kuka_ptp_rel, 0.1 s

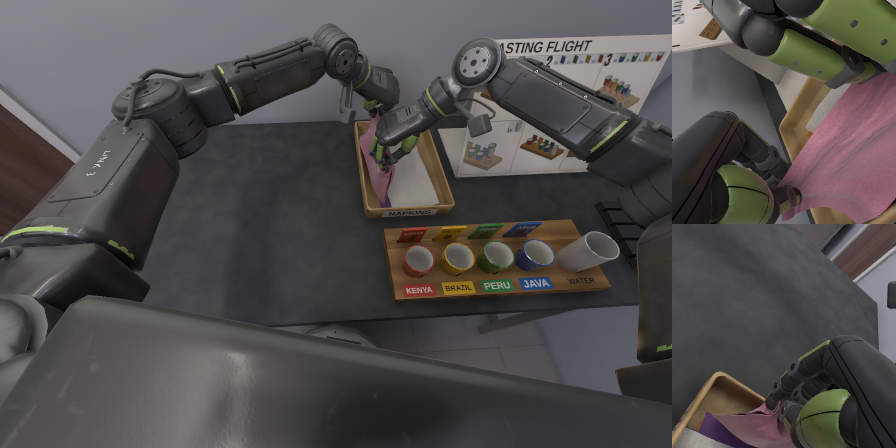R joints 82 28 -82 81 111 -70 -55, 489 -36 122, 0 0 -100, -22 98 0, 0, tips 15 57 117, 24 55 125, 3 55 123, -13 52 122, -28 55 109. L joints 81 19 -82 67 79 -47 -38, 654 10 122, 44 9 -89, -22 98 -1, 0, tips 16 -43 124, 23 -52 126, 5 -50 125, -13 -47 122, -28 -49 109. Torso joints 436. Base. Head 10 60. Camera 91 11 538, 49 9 -87, 17 -98 0

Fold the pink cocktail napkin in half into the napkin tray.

R: PTP_REL {A1 -0.50, A2 0.39, A3 0.01, A4 -0.03, A5 -0.13, A6 0.10, A7 -0.59}
L: PTP_REL {A1 -0.38, A2 -0.66, A3 -0.09, A4 -0.75, A5 -0.26, A6 0.39, A7 -0.10}
